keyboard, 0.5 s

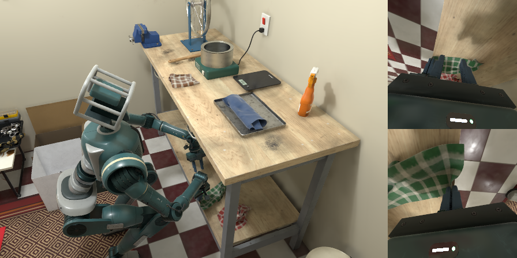R 19 1380 1112, -4 99 11, -79 4 -61, 3. L 17 1288 1270, 18 93 -32, 87 1 50, 38. Base. Camera 1647, -1 61 79, 100 1 0

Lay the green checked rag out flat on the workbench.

R> d10 r29 s5 k4 q16 l1
